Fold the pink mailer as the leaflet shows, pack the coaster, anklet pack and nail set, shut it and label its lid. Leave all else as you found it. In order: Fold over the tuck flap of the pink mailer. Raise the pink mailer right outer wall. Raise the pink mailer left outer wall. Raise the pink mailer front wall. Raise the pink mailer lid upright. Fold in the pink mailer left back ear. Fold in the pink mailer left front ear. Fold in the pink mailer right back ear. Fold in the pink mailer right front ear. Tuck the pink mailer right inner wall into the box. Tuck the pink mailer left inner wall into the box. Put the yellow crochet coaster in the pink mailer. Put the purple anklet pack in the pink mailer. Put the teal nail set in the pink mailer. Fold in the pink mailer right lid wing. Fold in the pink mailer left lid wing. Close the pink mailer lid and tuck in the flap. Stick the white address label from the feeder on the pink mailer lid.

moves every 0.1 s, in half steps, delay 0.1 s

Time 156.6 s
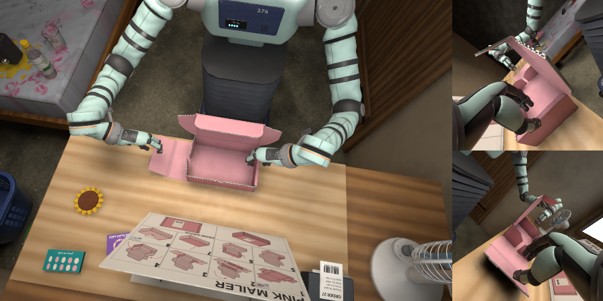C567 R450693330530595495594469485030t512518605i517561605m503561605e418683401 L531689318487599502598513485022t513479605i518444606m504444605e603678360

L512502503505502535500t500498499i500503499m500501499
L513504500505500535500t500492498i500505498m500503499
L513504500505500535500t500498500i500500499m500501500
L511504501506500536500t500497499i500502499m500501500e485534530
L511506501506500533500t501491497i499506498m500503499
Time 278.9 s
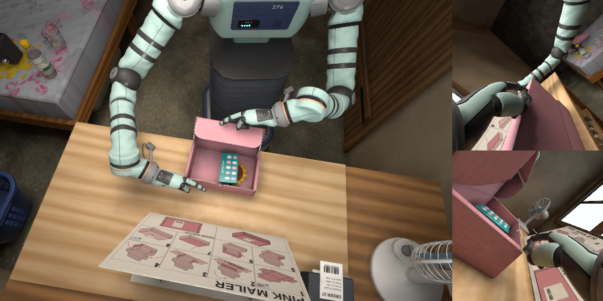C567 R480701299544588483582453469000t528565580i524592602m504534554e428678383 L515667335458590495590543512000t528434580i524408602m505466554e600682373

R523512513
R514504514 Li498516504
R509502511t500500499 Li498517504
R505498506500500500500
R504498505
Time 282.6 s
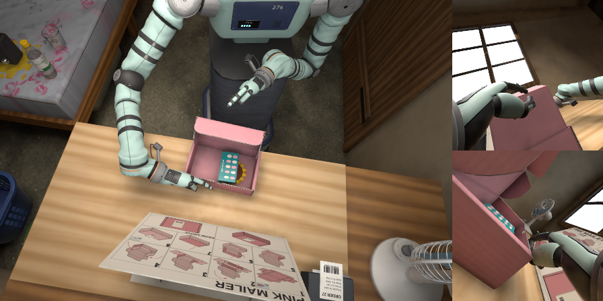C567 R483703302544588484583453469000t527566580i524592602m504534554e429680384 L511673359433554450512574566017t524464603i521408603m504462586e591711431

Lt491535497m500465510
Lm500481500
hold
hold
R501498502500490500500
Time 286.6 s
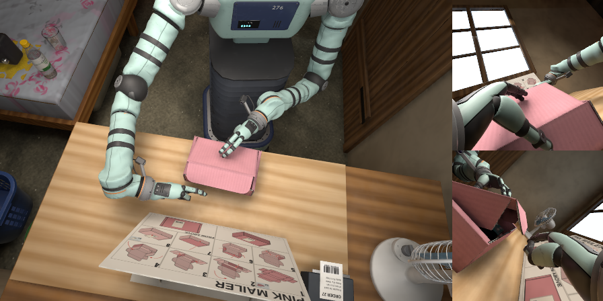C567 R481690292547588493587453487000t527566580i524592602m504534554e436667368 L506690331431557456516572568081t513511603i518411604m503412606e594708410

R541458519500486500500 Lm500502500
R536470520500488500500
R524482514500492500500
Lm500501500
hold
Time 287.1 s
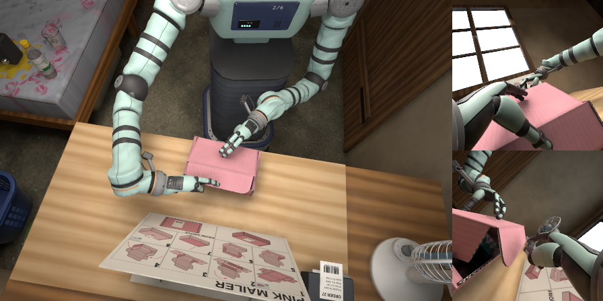C567 R488684296547588497588453495000t527566580i524592602m504534554e437666366 L506690331431557456516572568081t513511603i518411604m503412605e593708410

R501496502
R502496503
R505502509
R505510516 Lm499500501
R505514522
R505516522
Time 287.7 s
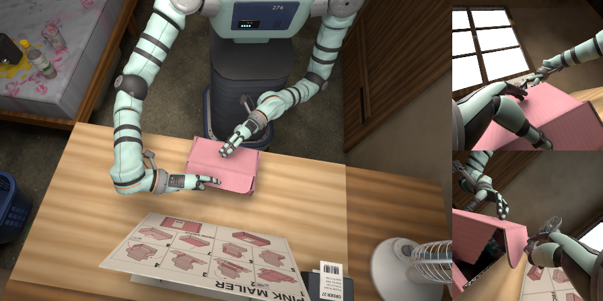C567 R489686298547588497588453495000t527566580i524592602m504534554e436668369 L506690331431557456516572568081t513511603i518411604m503411606e593708410

R506518521
R506518521
R507514522500498500500
R507512525i502499501 Lm500500499
R507506518
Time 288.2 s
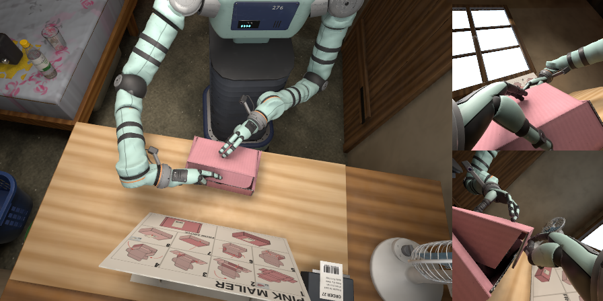C567 R490691304547588497588453495000t527566580i522593601m504534554e433673374 L506690331431557456516572568081t513511603i518411604m503411606e593708410

hold
Ri503498501
R502498503i504499500
Ri504498500
R503500500 L502500499506498501500
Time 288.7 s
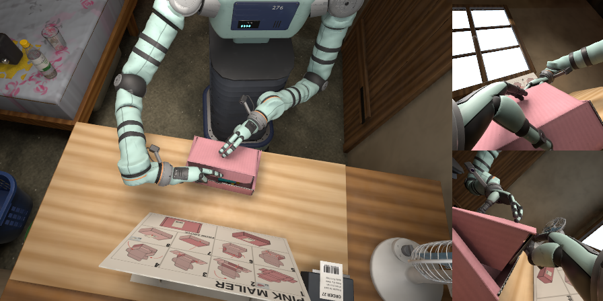C567 R490692304547588497588453495000t527566580i524593602m504534554e433673374 L506690331431557456516572568081t513511603i518411604m503411605e594708410

R503502498 L502502493512498498500
R502502496 L501502492513500497500
R501502494 L501504494512500496500m499500501e505492478
R499504496 L500504497510500497500
R500504497 L500504497510500497500m498499501
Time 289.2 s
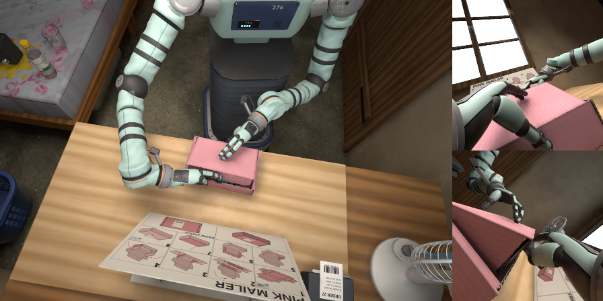C567 R491693303547588497588453495000t527566580i524590603m504534554e435673373 L506691330432562461517565574081t513511603i518411604m505410605e593707408

R500502497i502502499 L500504497510500497500
R500502497 L500502497509500498500
R500504497i502503499 L500504497509500498500m497501500
R500504497 L500504497509500498500e505492481
R502502499 L500504497509500498500e510490477
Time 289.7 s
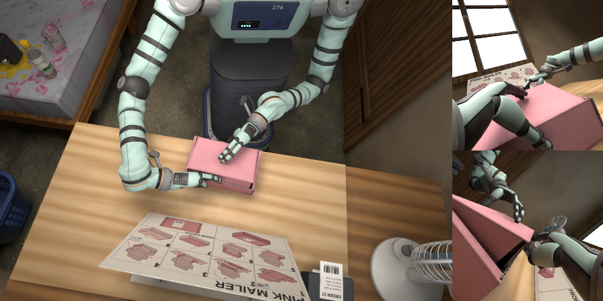C567 R490695302547588497588453495000t527566580i525591602m504534554e436673372 L506693329434567466519558579081t513511603i518411604m504409605e594705404

R502502499i502503499 L500504497509500498500e508490478
R502502499i501503499 Lm497502501
hold
R501496502
hold
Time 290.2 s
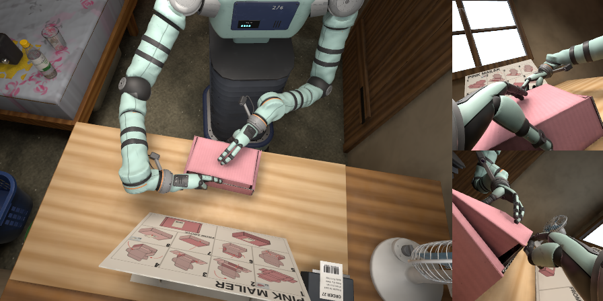C567 R490696301547588497588453496000t527566580i525593602m504534554e437674372 L505694329434568469519556581081t513511603i518411604m503410606e595704402

Ri500501500 L503500500503500500500
R496492495 L500500497512498498500m498502500e505488478
R492486486 L499500493522498495500e508478458
R485480491501506504500i499499500 L499500493529500492500e507472448
R478472502499512508500i499498500 L501500494532500492500e508466443
R467456523500524516500 L499498496532500492500e508462443
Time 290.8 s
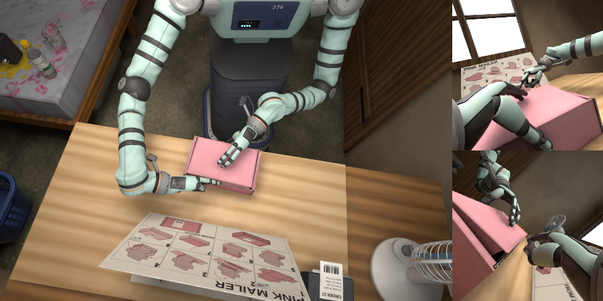C567 R488694299546589497589454494000t527566580i525594602m504534554e437671370 L505694328436574478520543588081t513511603i518411604m502410605e596701395

R459440545500536523500 L499496496532500492500e506458444
R455434556498540527500 L499496496532500492500m500501500
R456436558498538527500 L499496496532500492500
R466448547500532523500 L500498497531500494500e487472467
R478462530501522514500 L500500497528500493500e495468465
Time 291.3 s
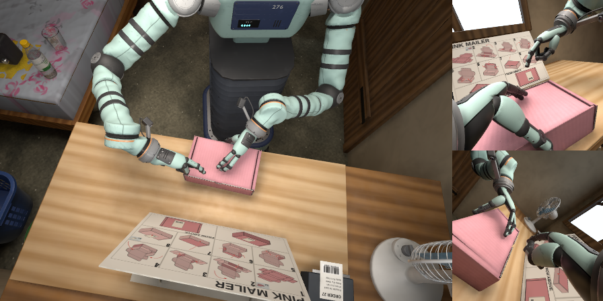C567 R475679311520597484590476463000t527566580i524592602m504534554e413660388 L505694327442581504522511597081t513511603i518411604m504408604e596690381

R490480516501512507500 L500504497519500495500m498505502
R497492505
Lm496506503
hold
hold
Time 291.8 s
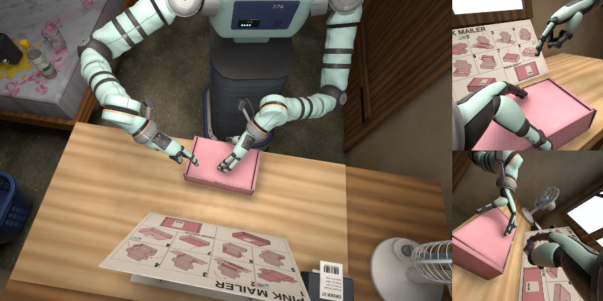C567 R472675314513598483587480456000t527566580i524592602m504534554e410657390 L505693327444582510522502598081t513511603i518411604m507409604e596687378

Lm495506502
R500498500 Lm494506502
Lm494507502
R500498500
R500498500501500502500 Lm493507502
hold
Lm493508503
Lm492508503
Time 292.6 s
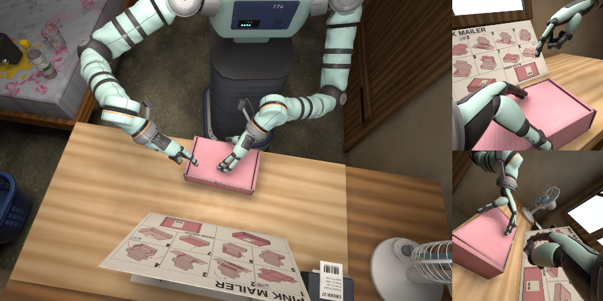C567 R472675314513598483588481456000t527566580i524592602m504534554e410656390 L505692327444582510522503598081t513511603i518411604m505409605e596687378

hold
Lm492509502
hold
L500512503
Lm492510501
hold
hold
hold
Lm492511502
hold
hold
Lm492512502
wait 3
Lm493513502
hold
hold
Lm493514502
L502506503t500496501i499508501m497510501
L507492505t500490501i499514501m499513500
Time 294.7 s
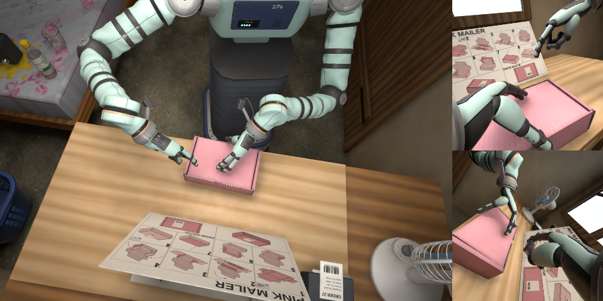C567 R472675314513598483588481456000t527566580i524592602m504534554e410656389 L505692327444582510522503597081t513511603i518411604m504409605e596687378

L516468508t500488501i500515501m500513500
L533436509506502498500t500487500i500512500m500512500
L550426521506512495500t500488500i500512500m501511500
L567452546510530490500t500488500i500512500m500512500
L581482566513544484500t500487500i500511500m500512500
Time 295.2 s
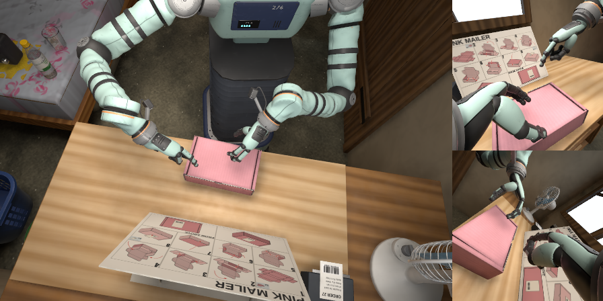C567 R472675313513598483588481456000t527566580i524592602m504534554e410656390 L514681331447583518529498596051t513493604i518432605m503427605e600682374

L584500576516550482500t500489500i500505500m500511500
L582508578516552482500t500497500i500503500m500505500
L581512579516554482500t500497500m500504500
L582512580518554481500t500499500i500503500m500501500
L587510577517554479500t500492498i500507498m500503499
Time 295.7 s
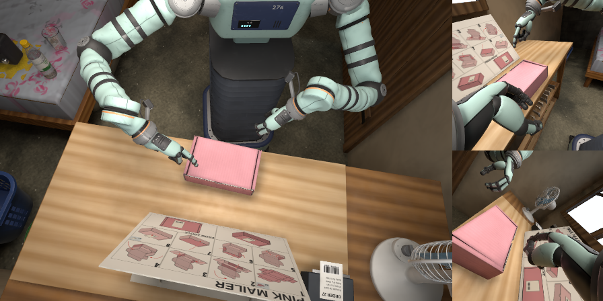C567 R472675313513598483588481456000t527566580i524592602m504534554e410656390 L537682352477585547566478572031t513483605i518440605m503439605e621675375

L591508566514554479500t500499500i500501500m500501500e554466510
L600506548511552478500t500499500i500498500e551462513
L609502534508550478500t500502501e554454516
L612498526504550479500e553448519
L613498523503548478500e550448521
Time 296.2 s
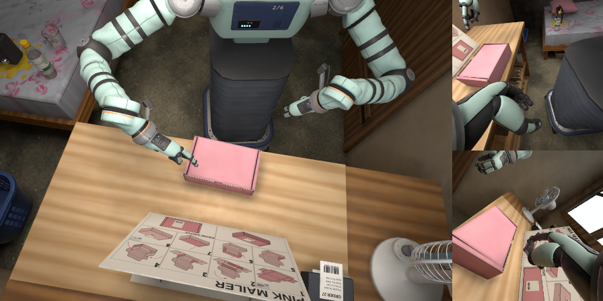C567 R472675313513598483588481456000t527566580i524592602m504534554e410656390 L565684366519581555585458532028t513481604i518441605m503440605e637664379

L613498520503548478500e547448524
L613498520503548478500e545450528
L614500522500548477500e543440532
L612498516500548477500e547422537
L614494502497550477500e537418534
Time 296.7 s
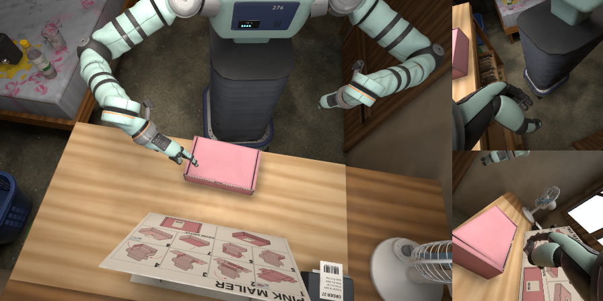C567 R472675313513598483588481456000t527566580i524592602m504534554e410656390 L597684371556574538581441494028t513481605i518440605m503440605e652650388

L611490486493552478500e527430534
L606486469490554477500e521450532
L604484458485554478500e517466535
L605486455485554478500
L603484453485554478500
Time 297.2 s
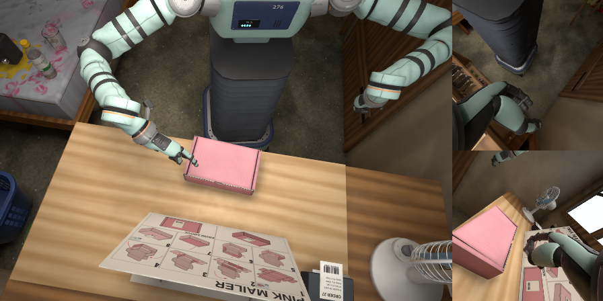C567 R472675313513598483588481456000t527566580i524592602m504534554e410656390 L631680361580560493554424464028t513481605i518440605m503440605e661632402

L602484455485554481500
L591486461486548483500
L572488471489538483500
L546492481493526488500
L521496491
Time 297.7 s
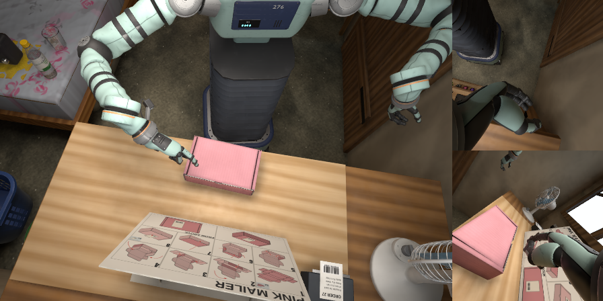C567 R472675313513598483588481456000t527566580i524592602m504534554e410656390 L651677350578547458529414457028t513481605i518440605m503440605e665633413

hold
L501498502499502498500
hold
hold
L500496503
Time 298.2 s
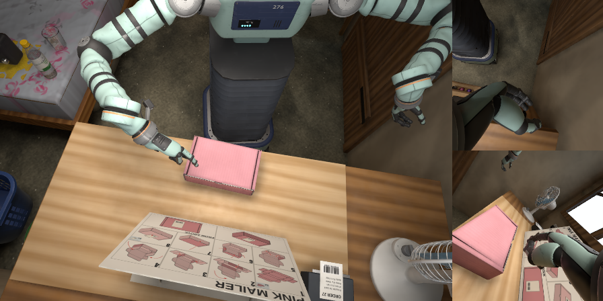C567 R472675313513598483588481456000t527566580i524592602m504534554e410656390 L653677349577545455526413457028t513481605i518440605m503440605e666633415

hold
B501501495
B503503485
B505506474
B506509462
B508510451
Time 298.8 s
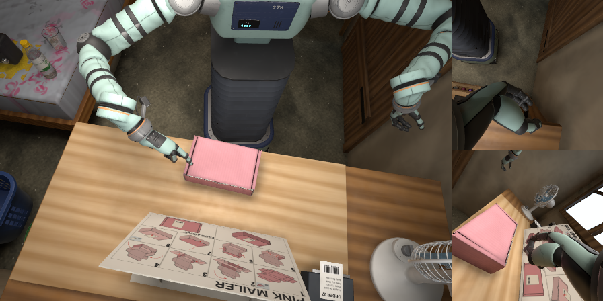C567 R467675315512598483586481452000t527566580i524592602m504534554e409656394 L649677343575545452524413456028t513481605i518440605m503440605e665633408

B511512443
B512514435
B513515429
B514515426
B514515424
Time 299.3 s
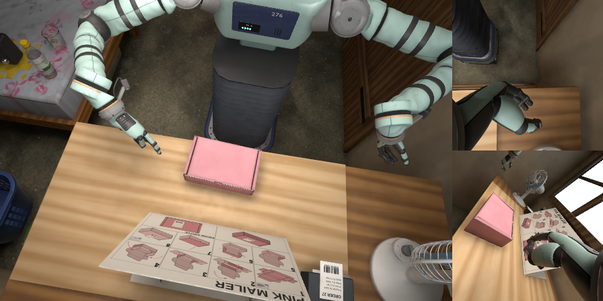C567 R442675329507598480571481432000t527566580i524592602m504534554e406656423 L625677310560545434512413451028t513481605i518440605m503440605e655633364

B514516425
B514515427
B513514431
B511513437
B510512446
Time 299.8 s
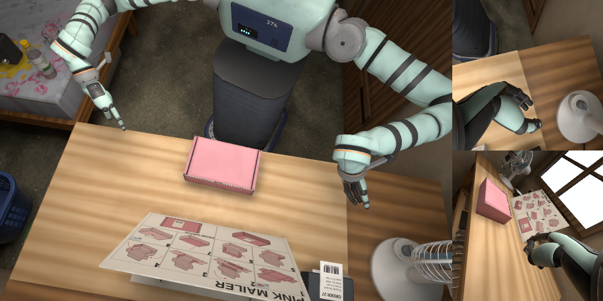C567 R421675348502598479551481416000t527566580i524592602m504534554e409656446 L594677284542545421499414450028t513481605i518440605m503440605e639633333

B508510456
B506507466
B504504477
B502502489
hold
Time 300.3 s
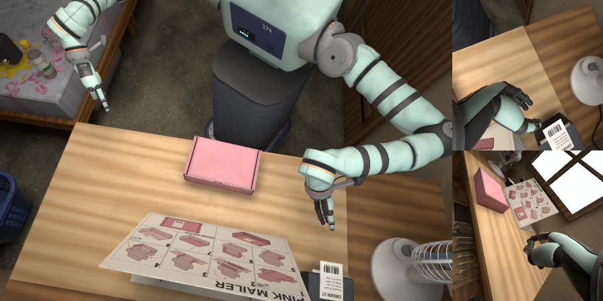C567 R411675363499598479538481409000t527566580i524592602m504534554e414656461 L572677272529545416491414450028t513481605i518440605m503440605e624633314

hold
hold
hold
hold
hold
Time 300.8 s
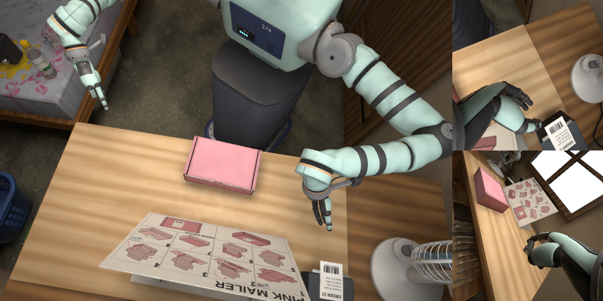C567 R411675363499598479537481409000t527566580i524592602m504534554e414656462 L571677272529545416491413451028t513481605i518440605m503440605e623633313

hold
L509514485
L515530468
L518538458
L518540455
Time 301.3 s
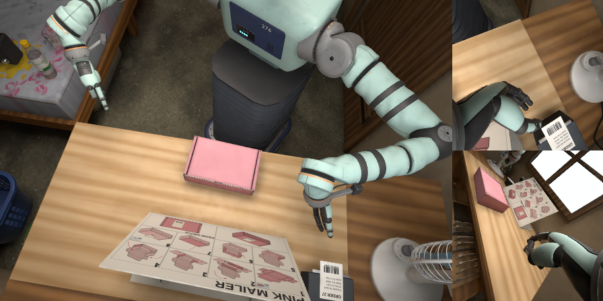C567 R411675363499598479537481409000t527566580i524592602m504534554e414656462 L573683266529545416491414450028t513481605i518440605m503440605e624637314

L516538456498500501500
L516534459
L513526462
L507516464
L502506468
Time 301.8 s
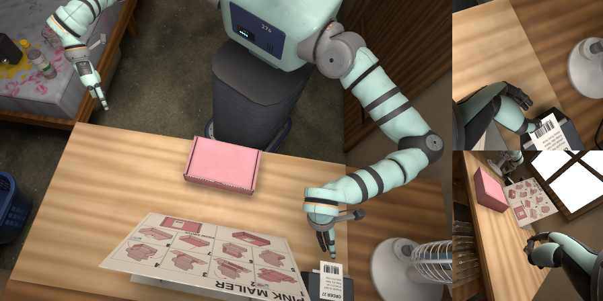C567 R411675363499598479537481409000t527566580i524592602m504534554e414656462 L577691255529546416492414450028t513481605i518440605m503440605e623644314

L500500472
L497498474
L498496478
L498496488
hold
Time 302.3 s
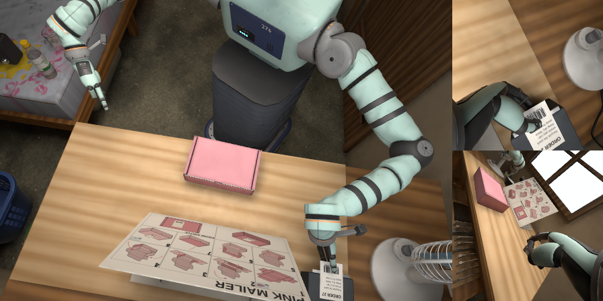C567 R411675363499598479537481409000t527566580i524592602m504534554e414656462 L576692247529545416492413450028t513481605i518440605m503440605e619648312

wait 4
L500498503
hold
L500496503
hold
L501496502
Lt500496500i500502500m500503500
L501496502t500494500i500504500m500505500
L501494502t500494500i500504500m500505500
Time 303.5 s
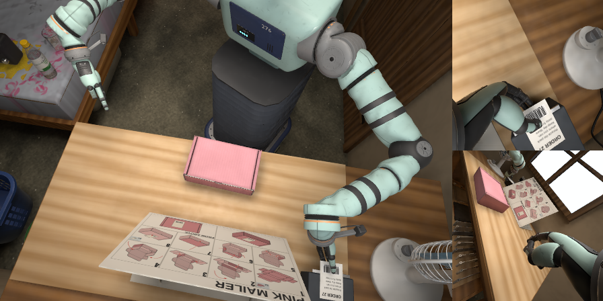C567 R411675363499598479537481409000t527566580i524592602m504534554e414656462 L576692247529545416492413451027t513480605i518441605m503441605e619648312

Lt500495500i500504500m500505500
L501494502t500495500i500504500m500505500
Lt500495500i500504500m500505500
L500494503t500495500i500504500m500505500
Lt499495500i500505500m500505500
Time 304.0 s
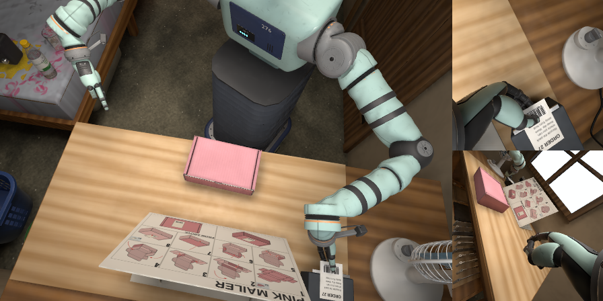C567 R411675363499598479537481409000t527566580i524592602m504534554e414656462 L576691247529545416492413451011t513472605i518447605m503449605e619648312

Lt499495500i500505500m500505500
Lt500495500i500505500m500505500
Lt500495500i500505500m500505500
Li500505500m500504500
Lt500497499i500503500m500501500
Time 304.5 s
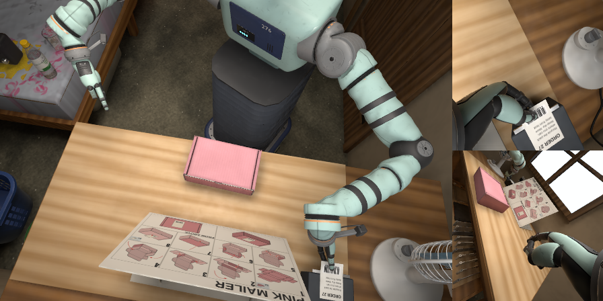C567 R411675363499598479537481409000t527566580i524592602m504534554e414656462 L576691248529545416492413451000t513466605i518454606m503456606e619648312

Lt501488495i500506497m500503498
Lt502478490i499512494m501506496
Lt504472485i499516491m501509494
Lt503474486m501508495
Li499517492m500509495
